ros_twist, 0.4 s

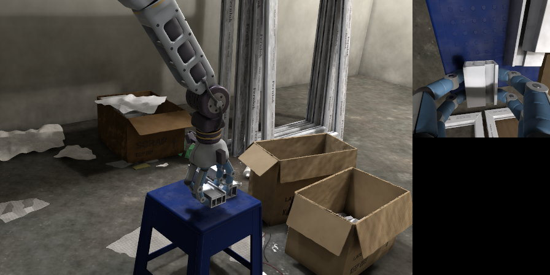R 1007 -75 353, 13 0 -99, 99 -1 13, 43, tips 18 -30 146, 18 29 146, -18 29 146, -18 -30 146. Camera 406 -726 854, 61 70 -37, 77 -64 7

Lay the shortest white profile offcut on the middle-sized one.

twist: {linear: {x: 0.130, y: 0.133, z: 0.100}, angular: {x: 0.00, y: 0.00, z: -0.08}}
gripper: {position: 0.029}
thumb: {thumb_x: 0.000, thumb_y: 0.000, thumb_z: 0.000}
index: {index_x: 0.000, index_y: 0.000, index_z: 0.000}
middle: {middle_x: 0.000, middle_y: 0.000, middle_z: 0.000}
ring: {ring_x: 0.000, ring_y: 0.000, ring_z: 0.000}
